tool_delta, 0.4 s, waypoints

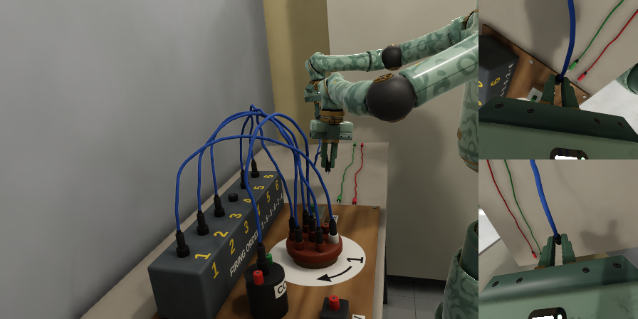R 287 307 1439, 1 100 0, -93 0 36, 13. L 209 347 1005, -17 98 -7, 99 17 -4, 13. Base. Camera 1266, -4 29 96, 99 14 0

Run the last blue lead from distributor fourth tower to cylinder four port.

R556512454500533499487 L482518469499529484487 B500500500
